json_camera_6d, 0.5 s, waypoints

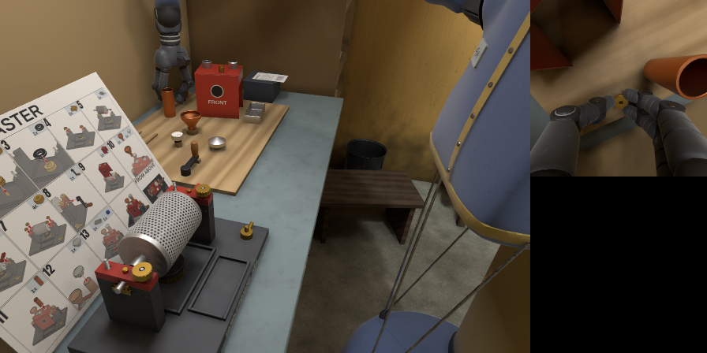R -298 -257 1218, -4 85 52, -72 34 -61, 13, tips 0 -17 176, 15 17 178, -15 19 178. Camera 1293, 3 -84 -55
{"arm": {"position": [-0.298, -0.257, 1.218], "rotation": [0.694, 0.403, -0.596, -0.718, 0.337, -0.608], "gripper": 0.013, "thumb": [0.000, -0.017, 0.176], "index": [0.015, 0.017, 0.178], "middle": [-0.015, 0.019, 0.178]}}

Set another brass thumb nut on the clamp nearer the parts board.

{"arm": {"position": [-0.298, -0.266, 1.212], "rotation": [0.694, 0.403, -0.596, -0.718, 0.337, -0.609], "gripper": 0.000, "thumb": [0.000, -0.010, 0.174], "index": [0.015, 0.011, 0.176], "middle": [-0.015, 0.014, 0.176]}}
